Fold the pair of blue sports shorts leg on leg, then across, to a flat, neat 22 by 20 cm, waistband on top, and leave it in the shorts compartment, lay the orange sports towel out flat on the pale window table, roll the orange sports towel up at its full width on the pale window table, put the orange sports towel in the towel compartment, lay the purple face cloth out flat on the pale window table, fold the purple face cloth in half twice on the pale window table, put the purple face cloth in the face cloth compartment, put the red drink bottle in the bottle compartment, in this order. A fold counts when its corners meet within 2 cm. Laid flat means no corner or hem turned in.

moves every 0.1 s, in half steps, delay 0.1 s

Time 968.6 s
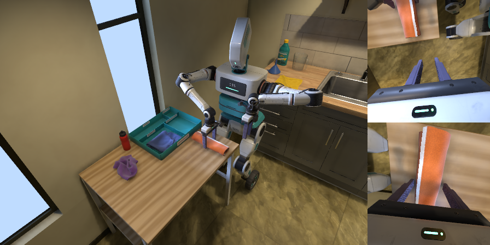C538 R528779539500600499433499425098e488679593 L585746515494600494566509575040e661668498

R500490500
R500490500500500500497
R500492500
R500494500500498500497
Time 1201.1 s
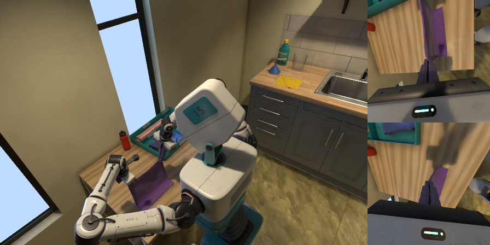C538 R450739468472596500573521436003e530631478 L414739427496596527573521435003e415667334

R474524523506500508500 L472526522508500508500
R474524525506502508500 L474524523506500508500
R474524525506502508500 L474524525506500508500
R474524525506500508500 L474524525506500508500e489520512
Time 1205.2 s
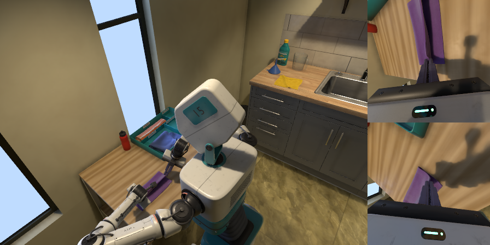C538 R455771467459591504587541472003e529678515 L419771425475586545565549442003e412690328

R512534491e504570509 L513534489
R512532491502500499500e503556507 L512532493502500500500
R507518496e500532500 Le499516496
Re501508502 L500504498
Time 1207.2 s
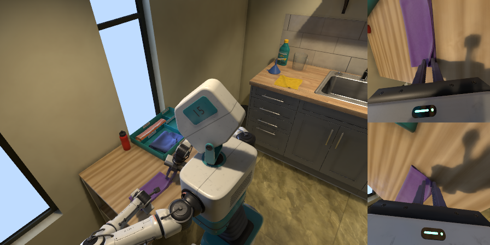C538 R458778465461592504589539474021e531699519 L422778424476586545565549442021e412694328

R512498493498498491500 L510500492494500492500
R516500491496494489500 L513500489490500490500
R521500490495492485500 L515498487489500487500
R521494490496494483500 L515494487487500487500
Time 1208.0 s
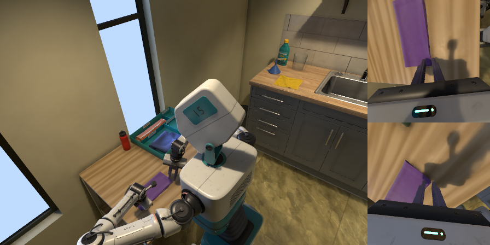C538 R464774462480598498596520480021e529695518 L427774419491595531572528437021e411689329

hold
L500500500500500500500
hold
R500498500500498498503 L498500500500502500503
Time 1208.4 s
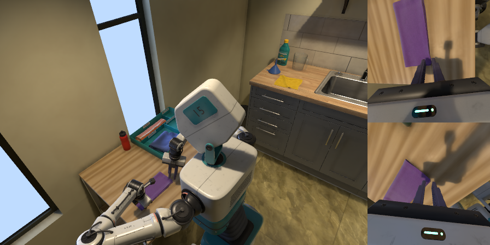C538 R464772462482598496597517481021e528693517 L427772419494596529573524436021e411687330

R504488509501488496500 L496492501496512499500
R509478516499478494504 L493484503492524498504
R512474521499476494500 L493482503493530496500
R511474523499476494500 L491482502493532496505
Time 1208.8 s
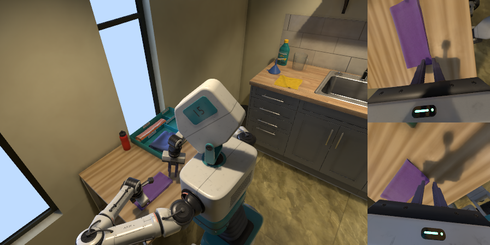C538 R466769464486599495599513492025e529692518 L426769419498597526564521426025e411686331

R511476525499476494500 L491484502492530498500
R513478525502474492504 L493486504492530498500e495484521
R512480527502474492500 L493490504493530496500e495484521
R514480528499476494500 L491492504493530496504
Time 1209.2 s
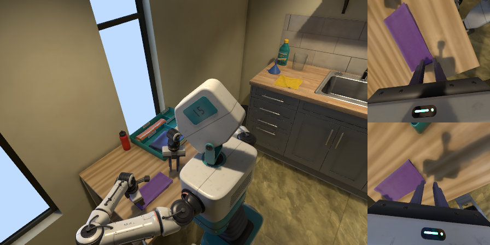C538 R468763470492599493599508511029e533689519 L424766420506598520545515412027e411684334

R516482528501478496500 L491496504494530499500
R516484530503478497504 L491498504496530501500
R515486532502480499500 L491500504497530503500
R515486534502482500500 L491500504499530506503
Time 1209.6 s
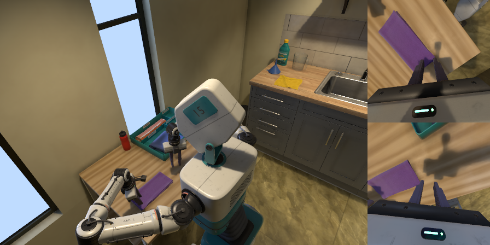C538 R471759476497600493596505529033e537688521 L422765421511599514524511403031e409682338

R519486535502482500500e533488510 L490500506501530506500
R521486536502482500503 L492500506501532504500
R520488537502482500500 L492502506499532504500
R520488539502482500500 L490502506499530506504
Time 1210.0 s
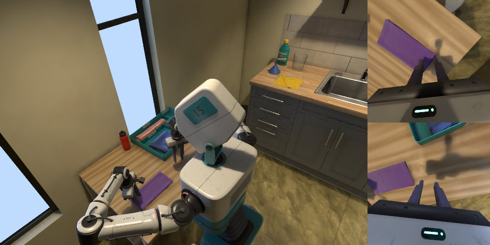C538 R476756484497600494591506542036e544686523 L420765422510599511499511401034e409682341

R521488542502482500500 L490502508501530506500
R521488542502482500503 L490502508501530504500e499494514
R521488542502482500500 L490502508501530504500
R525490545502482500500 L490500508501530504503
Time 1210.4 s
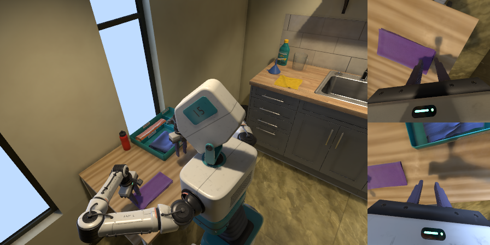C538 R480754493497600494584506554039e551686524 L418766424509599509476511404038e408682345

R524490547502482500500 L490504508499530504500
R524492549502484500504 L490504508499530506500
R526494549502484500500 L490504510501532506500
R527494551504482501500 L491506510501532504503
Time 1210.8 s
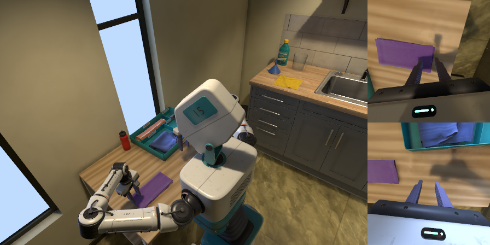C538 R486752504497600495576505565043e560686525 L416766426507600506453509412041e407682348

R527496551504482501500 L490506510499530504500
R526496549502484500500 L490506510499528504500e498496516
R518498531500490500500 L494504507500518502500
hold
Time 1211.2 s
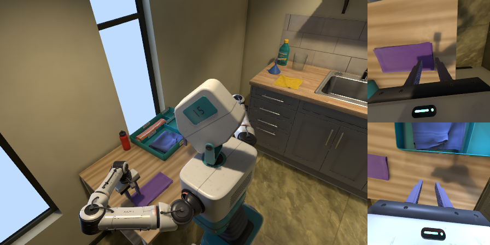C538 R492751515497600496567505574043e568687525 L414768428505600505434507425044e407682352

hold
R498500500
L500500500
L500510500
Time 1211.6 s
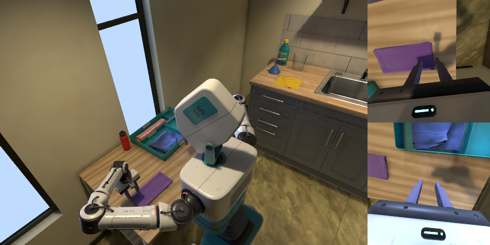C538 R492751515497600496566505575043e569687525 L414768428505600505434507425044e407682352

L500520498501500502500
L500524498
L500524498500498500497
L500522500500498500500
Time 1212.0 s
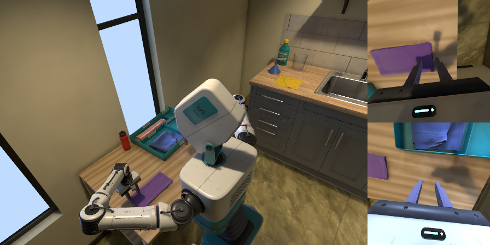C538 R492751515497600496566505575043e568687525 L414772428504600505434507425044e407684352

L500522500
L500524500
L500524500
L500524500
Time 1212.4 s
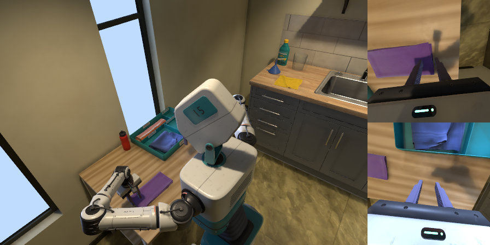C538 R492751515497600496566505575043e568687525 L414777428504600505434507425041e406686353

L500522500
L500512500
hold
hold
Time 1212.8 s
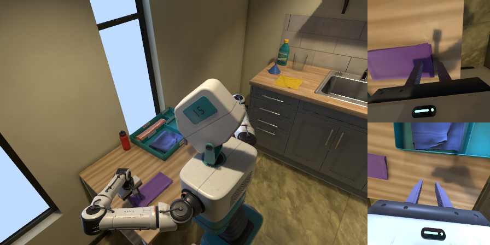C538 R492751515497600496566505575043e568687525 L414781428504600505434507425041e406688354

L500500500
L500502500
L500504500
L500506500
L500506500
L500506500
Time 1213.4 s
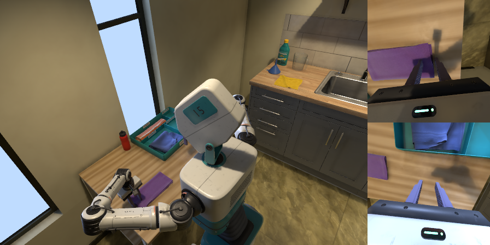C538 R492751515497600496566505575043e568687525 L414781428504600505434507425041e406688354

L500506500
hold
L500504500500500500496
L500506500
hold
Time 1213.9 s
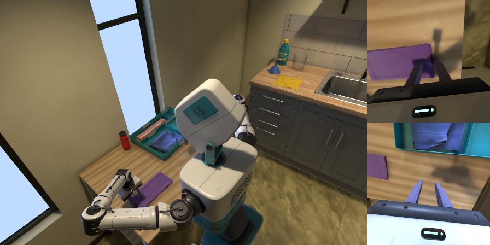C538 R492751515497600496566505575043e568687525 L414782428504600506434507425041e406689354

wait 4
L499508498
hold
L499506498
L499506498500500502497
L499506498500500502490
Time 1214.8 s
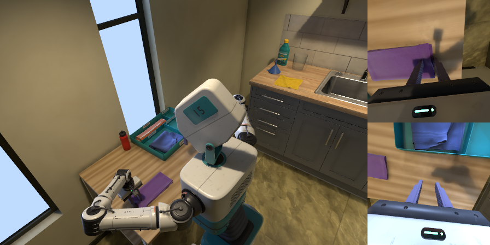C538 R492751515497600496566505575043e568687525 L414782428505600506434508425037e406689354

L499506498498500500497
hold
L499506498498500501505
L500506498
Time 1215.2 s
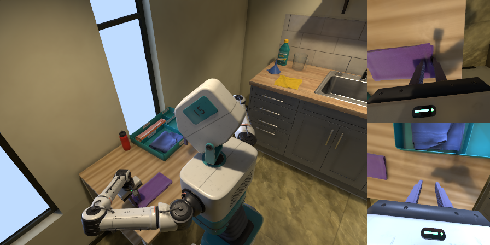C538 R492751515497600496566505575043e568687525 L414782428505600507434508425027e406689353

L502506500498500501490
L505506503498500500493
L502508500498498500505
L504508501
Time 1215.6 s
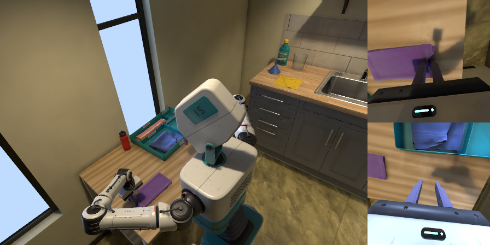C538 R492751515497600496566505575043e568687525 L415782429504600506434507425018e406689354

L505506503500500500490
L505506503
L504508501498500501496
L505508503
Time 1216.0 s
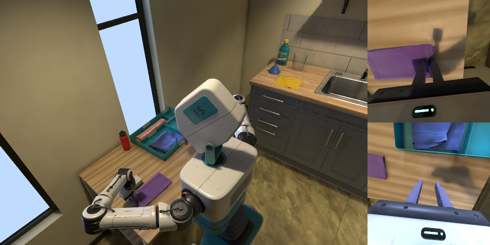C538 R492751515497600496566505575043e568687525 L415782430504600507434508425014e406689355

L503508503498500500493
L505506503499500498493
hold
L505508503500500500500
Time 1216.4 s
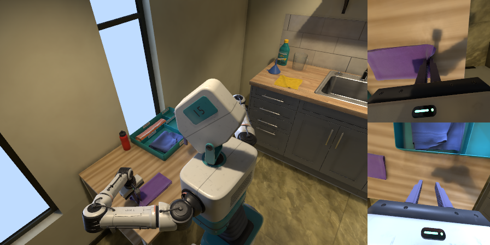C538 R492751515497600496566505575043e568687525 L416782430504600506434507425008e406689356

L505506503
hold
hold
hold
R503500505 L505490503495500503500
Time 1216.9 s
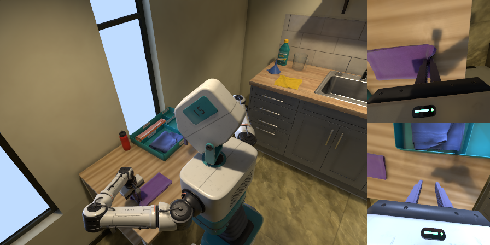C538 R492751515497600496566505575043e568687525 L416782431504600506434507425008e406689357

R506500510 L509474506491502504500
R510500510 L510466509490502506500
R510500510 L508464510490500508500
R510500510 L511464513490500508500
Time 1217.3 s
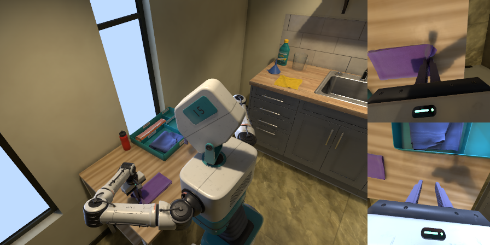C538 R493751517497600496566505575043e570687525 L418777432501600501433501425007e406686361

R511502513 L513466515490500508500
R511502515 L514468518490500508500
R511500515 L518470521490500510500
R513500513 L520474521490500510500
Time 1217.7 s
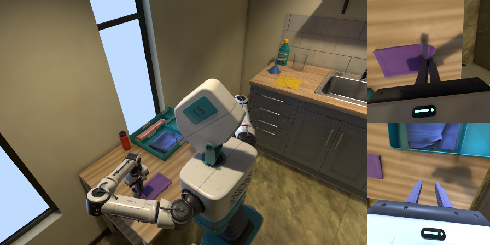C538 R495751519497600496566505575043e572688525 L421769435495600493434492426007e408681369

R513500513 L520476521490500510500e518476554
R513500513e513494497 L521480523490500510500e521478558
R513500515 L525482524488500509500e523484559
R513500515 L525484526490500510500e525488559
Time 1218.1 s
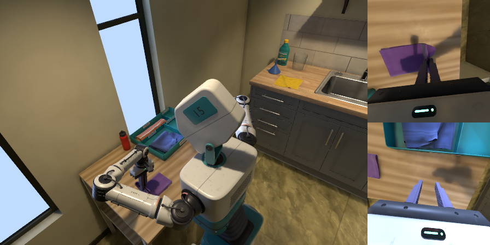C538 R498751522497600496566505575043e575688525 L425764440487598485435480427007e412677382

R513500515 L526488529490500510500e528492558
R511500515 L526494529490500508500e531496561
R513500515 L526500529490500508500
R513500513 L525506526490500510500
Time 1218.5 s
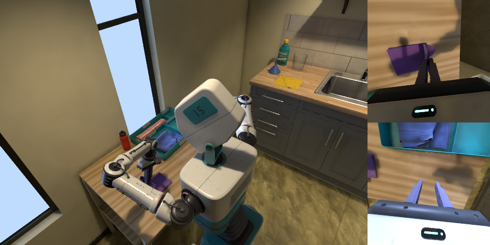C538 R501751526497600496566505575043e578688524 L431761446480595477437470429007e418675395

R513500513 L527510527490500510500
R513500515 L524514528492500508500
R513500515 L525518526492500508500
R511500513 L523520524492500508500
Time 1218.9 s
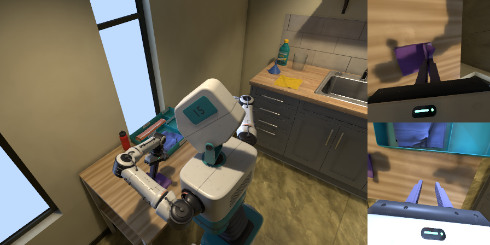C538 R504751529497600496566505575043e581688524 L437763453474592470439460431007e426677407

R510500510 L521520523492500508500
R508500510 L519524523492502506500
R506500508 L519528523494502507500
R505500505 L518528519494500507500
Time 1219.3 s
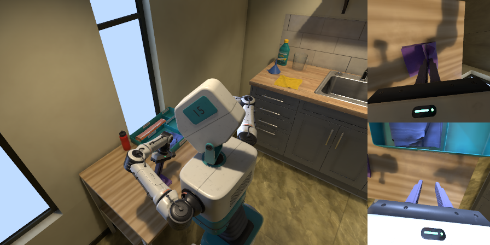C538 R506751531497600496566505575043e582688523 L442768458469588464441452434007e434683417

R505500505 L516528518494500507500
R505500505 L514532518495500505500e539526527
L515530516495500503500
L510518510
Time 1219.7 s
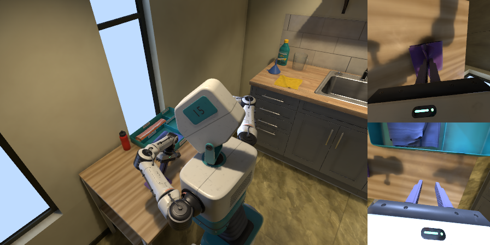C538 R507751533497600496566505575043e583689523 L445775462465585460444447437007e443689425

R500500500
hold
hold
L497498497501500502508
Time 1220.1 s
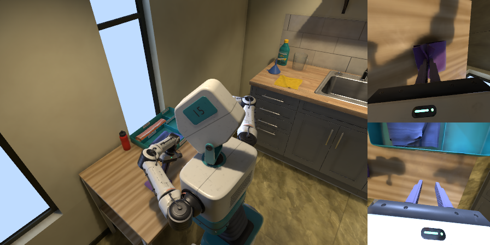C538 R507751533497600496566505575043e584689523 L447777463464584459444446437007e446691426

L495496495501500502516
L493494494
L495494495500500500523
L495496495
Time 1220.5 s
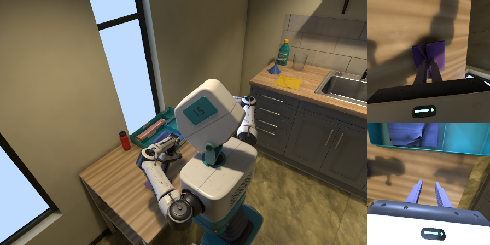C538 R508751533497600496566505575043e584689523 L446776462463584460445446437023e445690425

L497498495500500498500
L503500503505500495500
L511502513508500492500
L516504518510500490500
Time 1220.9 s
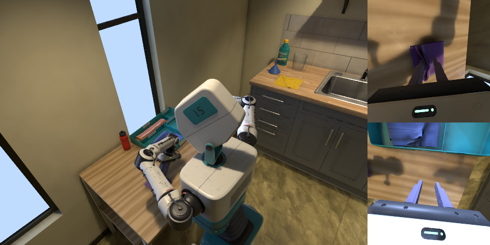C538 R508751533497600496566505575043e584689523 L445776462464585460444447437030e442689424

L518504519513500489500
L518502519515500487500
L516502520516500485500
L516504520518500484500e474490480
